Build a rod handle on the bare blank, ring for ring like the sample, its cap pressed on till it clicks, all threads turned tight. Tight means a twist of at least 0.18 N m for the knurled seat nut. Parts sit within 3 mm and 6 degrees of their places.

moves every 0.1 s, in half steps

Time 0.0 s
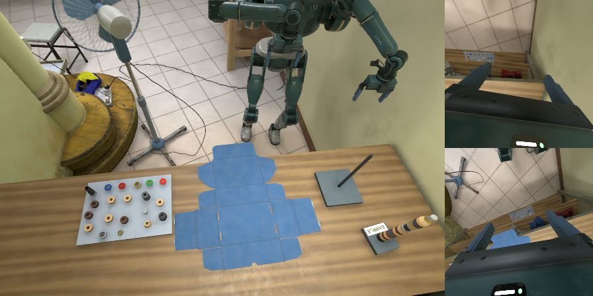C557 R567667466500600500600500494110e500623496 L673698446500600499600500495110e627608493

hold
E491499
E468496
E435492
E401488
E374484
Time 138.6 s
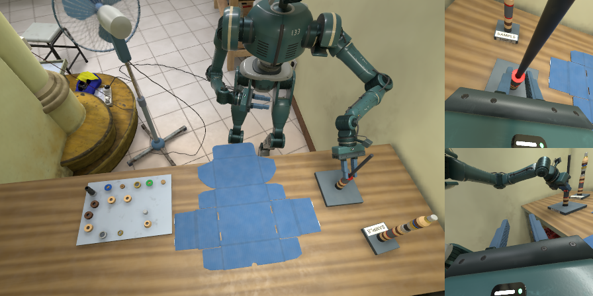C557 R559702442598500480480500402042e493727523 L632712352515564424402500481027e676678448

L500504500502500501512
hold
hold
hold
L498494508
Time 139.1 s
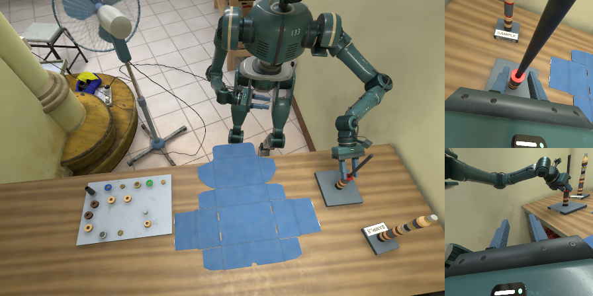C557 R559702442598500480480500402042e493727523 L632712353515564425402500481039e675678448

L496488520
L488478534500502500500
L474464545500508500500
L454448534500518500503
L433436507502526501500
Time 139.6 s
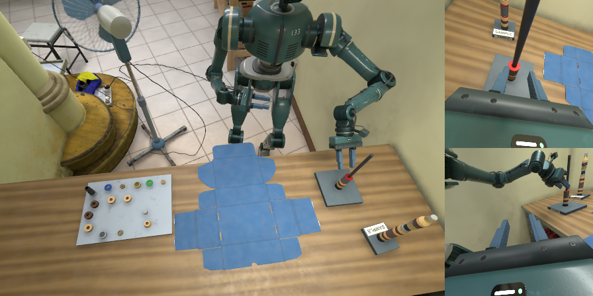C557 R559702442598500480480500402042e493727523 L626705361510564424401500487040e678675450

L422432483502528501500
L418434467500526500500
L423438463498522499500
L430444463498518499500
L445454469500512500500
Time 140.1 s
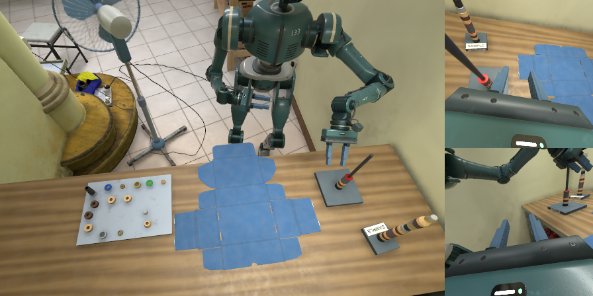C557 R559702442598500480480500402042e493727523 L606688353494564424400500509042e668670439

L461468478
L479482487
L491494495
hold
hold
B501499499
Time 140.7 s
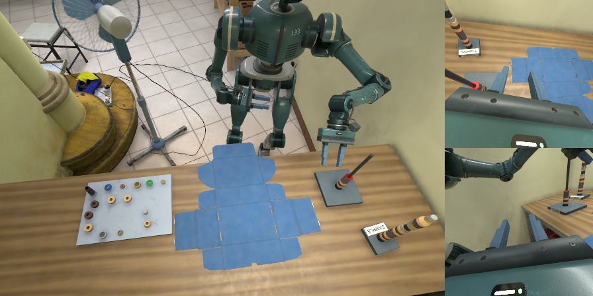C557 R559702442598500480480500402042e493727523 L601683350492565424401500511042e663668435

B504497493
B509494483
B516489470
B522484458
B527479447
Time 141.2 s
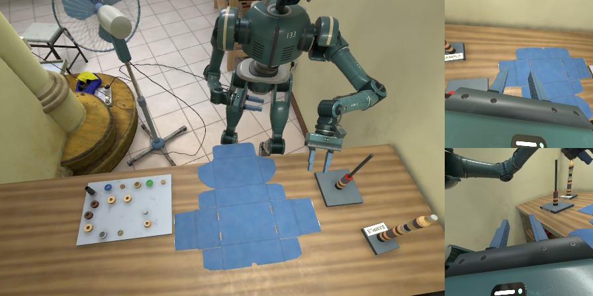C557 R549702438596500472472500404042e489727523 L583683342486564425402500519042e651668422

B532475437
B536472430
B538470425
B539468422
L500498500 B540468421
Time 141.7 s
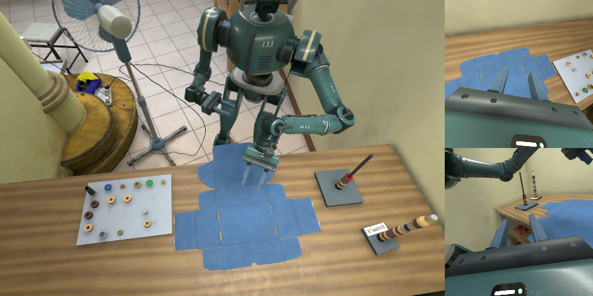C557 R511702429586500449449500414042e476727527 L520684328467565431410500543042e606668388

B539468422
B538470425
B535472431
B531476438
B526479447
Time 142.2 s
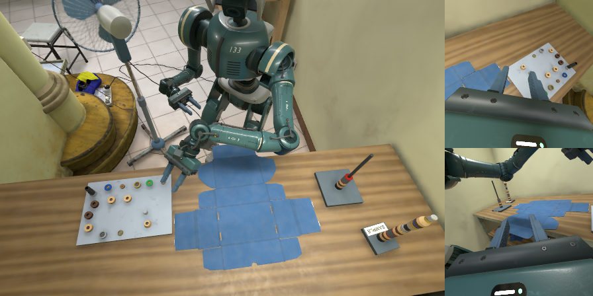C557 R471702430569500428428500431042e463727534 L453684331450565442424500565042e553668365

B521484458
B516488470
B509494482
hold
hold
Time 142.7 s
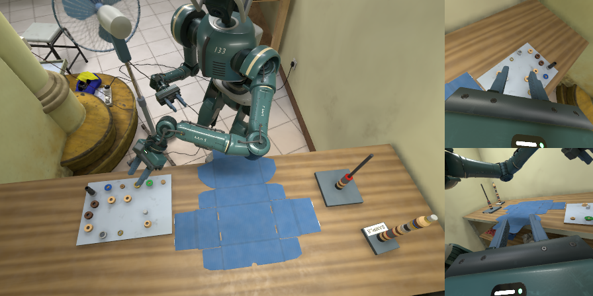C557 R457702434562500421421500438042e459727538 L429684336445565447431500572042e532668361

hold
hold
hold
hold
L492514501
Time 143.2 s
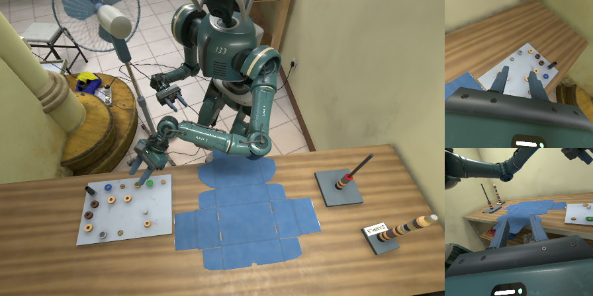C557 R458702434562500422422500438042e459727538 L430683336445564447431500572042e532668361

L479532503
L465558504
L455576507500502500500
L449590507500504500500
L444594507
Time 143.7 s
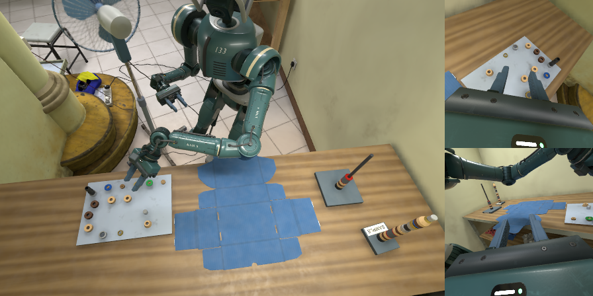C557 R458702434562500422422500438042e459727538 L419702337444565448432500573042e525675364

L444598507500504500500
L446600506498504501500
L451596504498504501500
L457586501501504502500
L471566498501504502500
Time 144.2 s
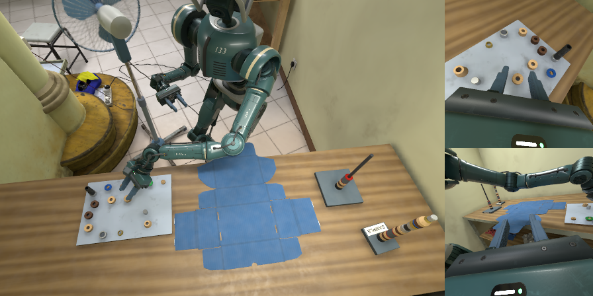C557 R458702434562500422422500438042e459727538 L406726338442565450435500576042e513684372

L483546496
L492522497
hold
L502500499
hold
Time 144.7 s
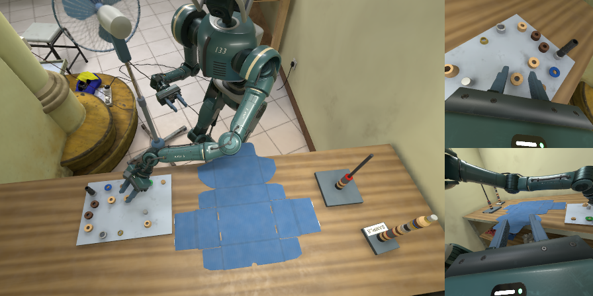C557 R458702434562500422422500438042e459727538 L405730338441564450435500576042e511686375

L502502499
L500514500
L500528500
L500532500
L499524503
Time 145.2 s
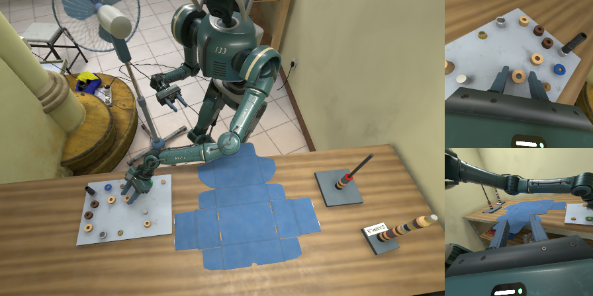C557 R458702434562500422422500438042e459727538 L405735338442564450435500576042e510688376

hold
L500504500
hold
L500500500500500500481
L500500500
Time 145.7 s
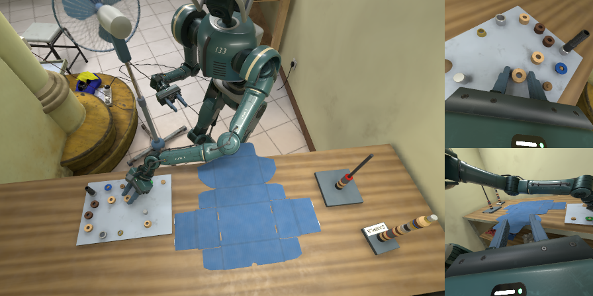C557 R458702434562500422422500438042e459727538 L405736338441564450435500576033e510688376

hold
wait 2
L500500500500500500492
L500490500
L500474500
L502448499499498498500
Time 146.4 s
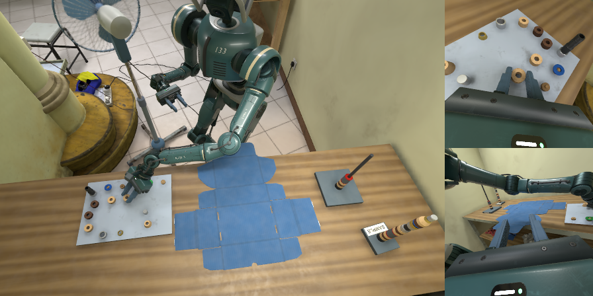C557 R458702434562500422422500438042e459727538 L405733338442564450435500576029e510687376

L507422497501496497500
L515404494503494497500
L526396489505492496500
L533392486505492496500
L540394482503490497500
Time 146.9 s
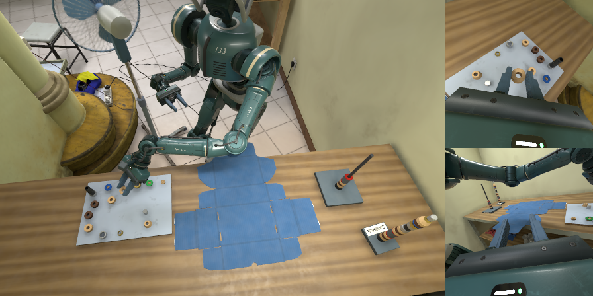C557 R458702434562500422422500438042e459727538 L411707335447567449431500572029e514677369

L544396481502490499500
L549396478498490501500
L549400478495492504500
L549408478495492504500
L540426482496494502500
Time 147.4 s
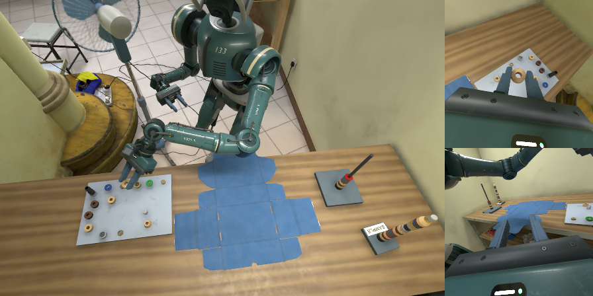C557 R458702434562500422422500438042e459727538 L424681330449565443425500566029e523667363

L529446485
L516470493
hold
L502498499
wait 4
L502502499
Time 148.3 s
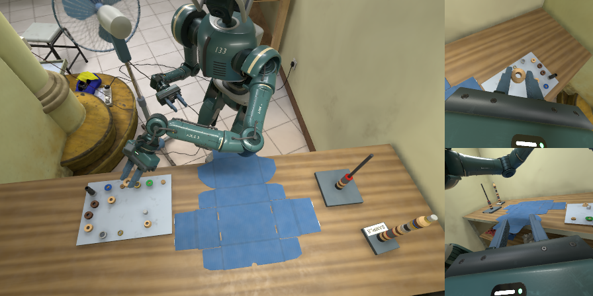C557 R458702434562500422422500438042e459727538 L427675329450565442425501566029e525664362

hold
hold
hold
B498501503
B494504511
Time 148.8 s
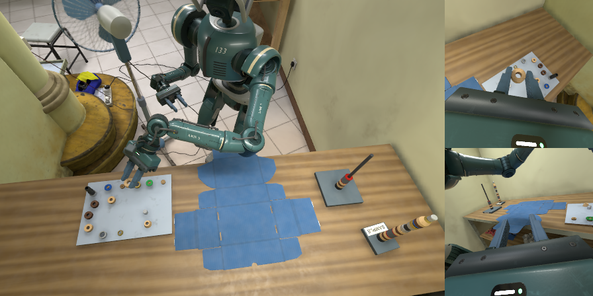C557 R458702434562500422422500438042e459727537 L427676329450565442425501566029e526664362

B487508524
B480513537
L503498501501500502500 B473516548
B467519557
L501500502 B463522566
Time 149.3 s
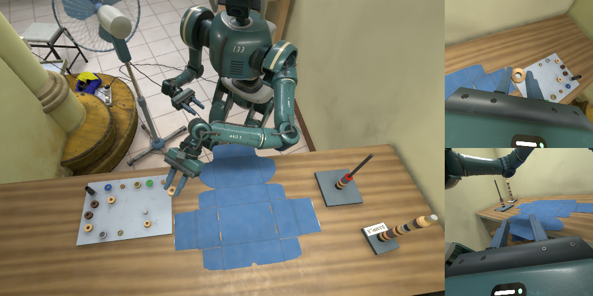C557 R482702429574500433433500426042e465727533 L469676321460565435415500552029e556664368

B459524573
B457524577
B455524579
B455525579
B457525577
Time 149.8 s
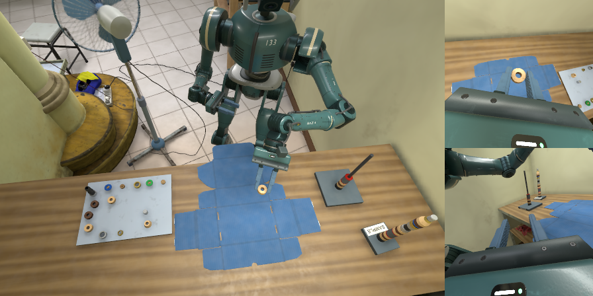C557 R525702432590500457457500410042e479727526 L543676324480564426403500526029e612664394

B459523573
L500500500 B463521566
B468519558
B473516549
B479512538
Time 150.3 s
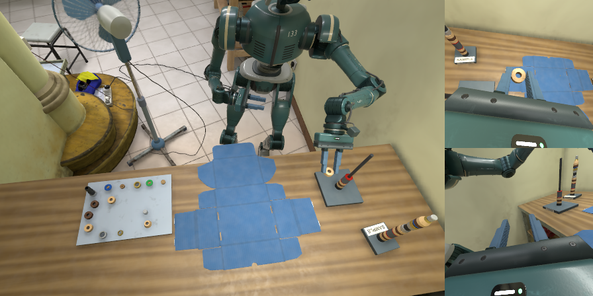C557 R556702442597500477477500403042e491727524 L597676341496564424400500505029e651664426

B486508525
B494504512
hold
hold
hold
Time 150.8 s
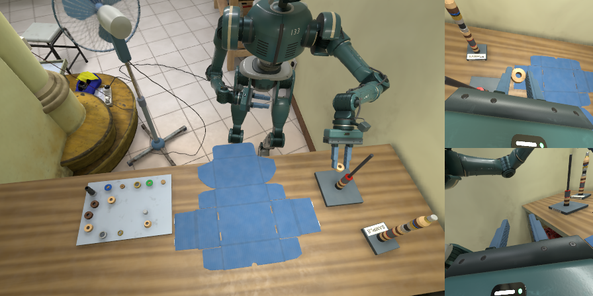C557 R559702444598500480480500402042e493727524 L604676344499565424400500501029e658664433

hold
hold
hold
L511490505
L524480511500498500500
L544464520500496500500
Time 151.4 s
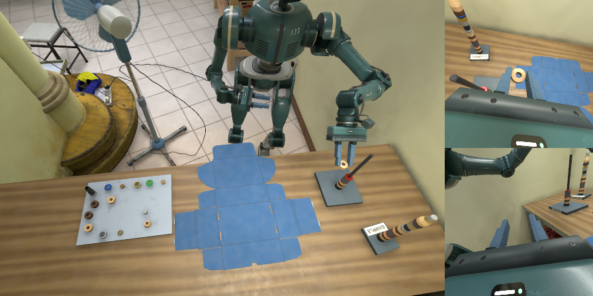C557 R559702444598500481481500402042e493727524 L607673346500564424400500500029e660663434

L559454526500492500500
L574448533500486500500
L581450535500482500500
L584470527500478500500
L576492517500478500500
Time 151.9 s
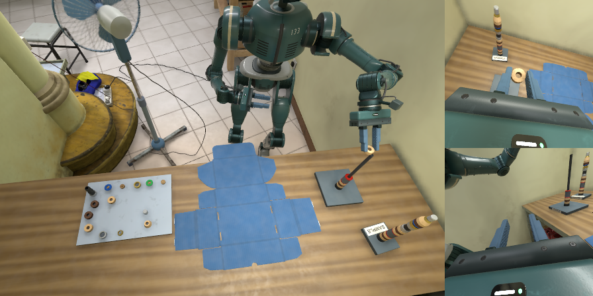C557 R559702444598500481481500402042e493727524 L627662353511564424401500486029e671659440

L551514503501484498500
L525522493
L507518492
hold
hold
L500500500
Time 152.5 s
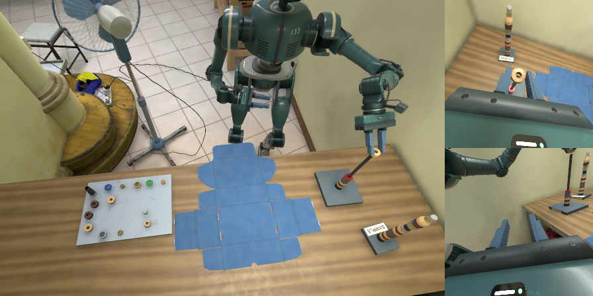C557 R559702444598500481481500402042e493727524 L632665353515564425402501481029e673660442

hold
hold
hold
L499500498
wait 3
L499502502
L499506504
L499512502
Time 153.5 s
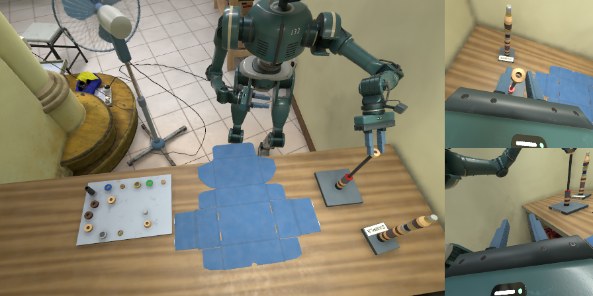C557 R559702444598500481481500402042e493727524 L632666353515564425402501481029e673660442

L500518500
L500528500
L500538500
L500558500
L500576500
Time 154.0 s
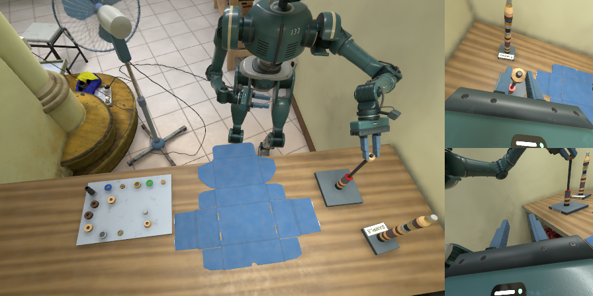C557 R559702444598500481481500402042e493727524 L632675353515564425402501481029e674664444

L500590500
L500594500499500502500
L500598500
L500594500
L500582500
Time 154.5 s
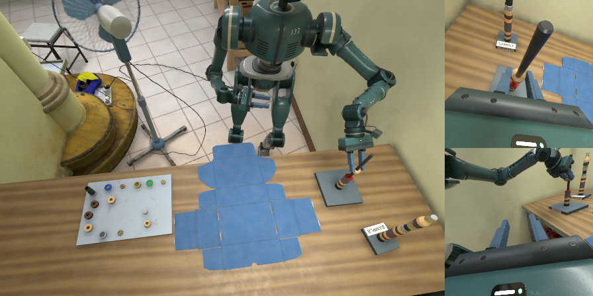C557 R559702444598500480480500402042e493727524 L632699353515564425402500481029e675673448

L500566500
L500544500
L500526500
hold
hold
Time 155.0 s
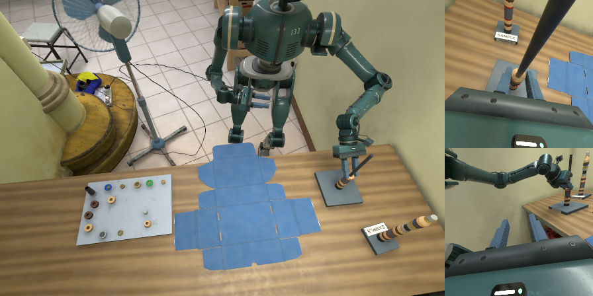C557 R559702444598500481481500402042e493727524 L632710353515564425402500481029e675677449

L500502500
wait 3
L500502500500500500510
hold
hold
L500498500
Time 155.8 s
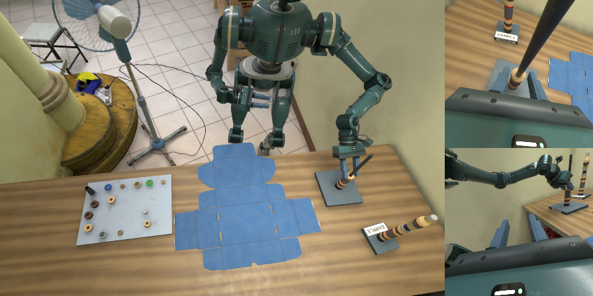C557 R559702444598500481481500402042e493727524 L632710353515564425402500481039e675677449

L498494508
L496488522
L490478539504500501500
L481466557508502500500
L464446552510506501503
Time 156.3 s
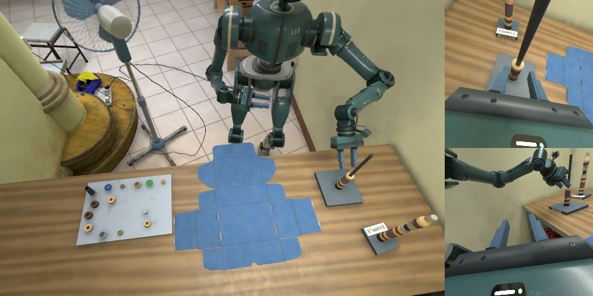C557 R559702444598500481481500402042e493727524 L629705362514567427402500482039e677675451

L446430528510508501500
L436424497504510501500
L438426477494508500500
L450438472488506498500
L465456479
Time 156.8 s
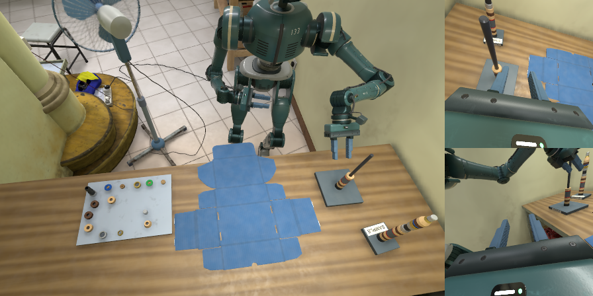C557 R559702444598500480480500402042e493727524 L614687360509565425401500488042e670671442

L481476488496502499500
L492490493
hold
hold
hold
B502499497
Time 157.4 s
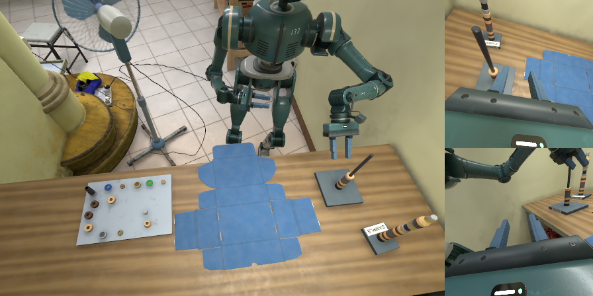C557 R559702444598500480480500402042e493727524 L612685359509564424401500489042e668670440

B507497490
B514494480
B521490469
B528486459
B534483449
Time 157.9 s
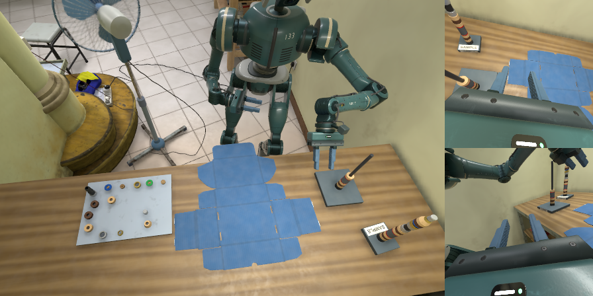C557 R546702436595500470470500405042e489727522 L590685345501564423400500499042e656670424

B539480441
B543478434
B547476428
B551474422
B553472419
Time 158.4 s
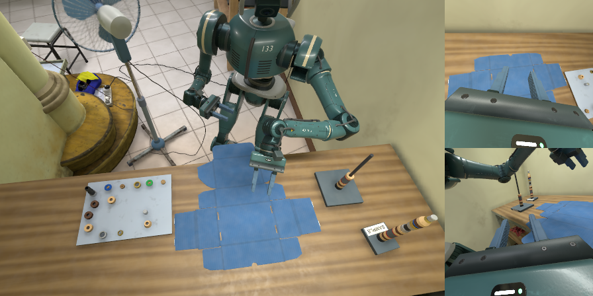C557 R509702421585500447447500415042e477727520 L528685323481564426403500525042e615670384

B553471419
B553471418
B552472420
B551473422
B549475426
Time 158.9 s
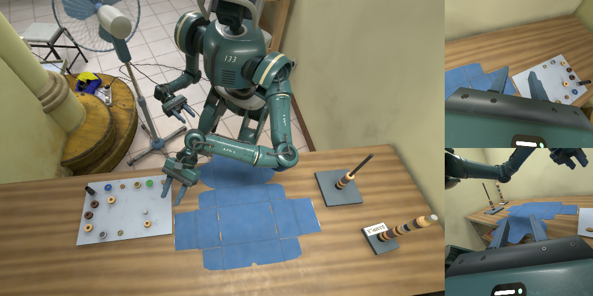C557 R464702418566500424424500434042e462727522 L454685318460564435415500552042e554670351

B545477432
L503498501 B540480439
B535482447
B529486456
B522489466
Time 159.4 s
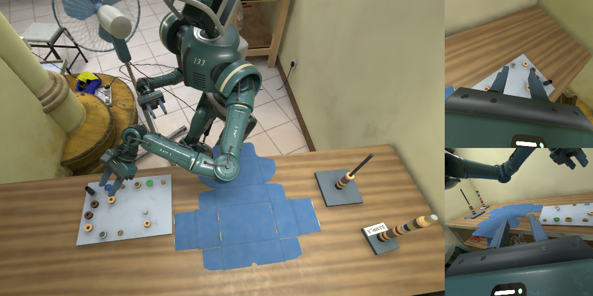C557 R434702423549500413413500451042e452727525 L404685327448564444427500568042e505670339

B515493476
B508496487
hold
hold
hold
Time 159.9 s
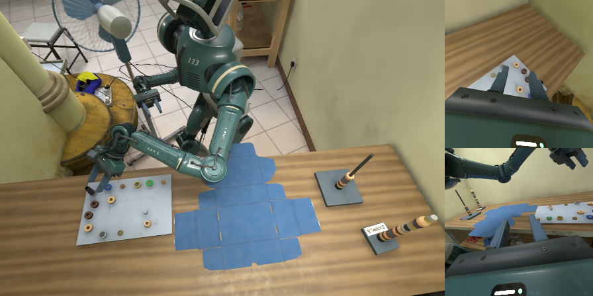C557 R430702425546500411411500454042e450727527 L397685330446564446429500570042e495670338

hold
hold
L491514497
L480532492
L463556489500504500500
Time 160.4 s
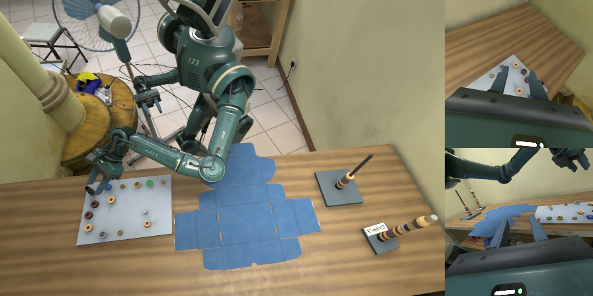C557 R429702425546500411411500454042e450727527 L394689329446564446429500571042e494671339

L451572485500506500500
L442586482500508500500
L438592480500510500500
L439596479500512500500
L442596482498512501500
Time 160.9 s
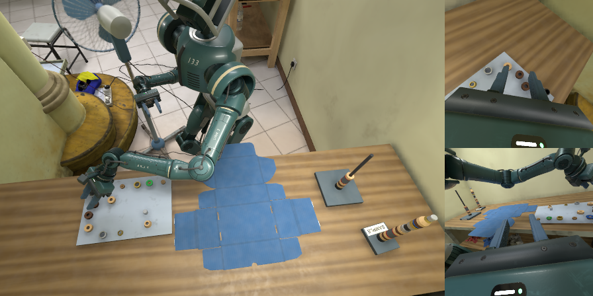C557 R429702425546500411411500454042e450727527 L378712324442565451435500576042e486678344

L447594483498512501500
L454586486501510502500
L468566488501508502500
L480546492
L492522496
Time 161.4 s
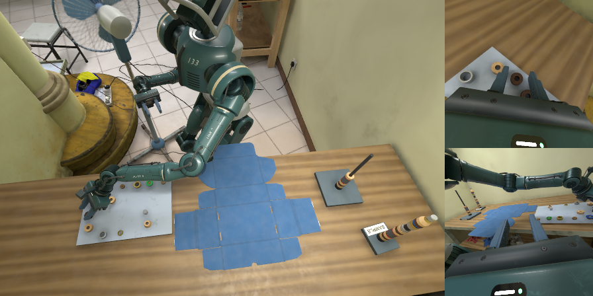C557 R429702425546500411411500454042e450727527 L369730320439564455440500580042e477684351

hold
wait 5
L502500499
hold
hold
hold
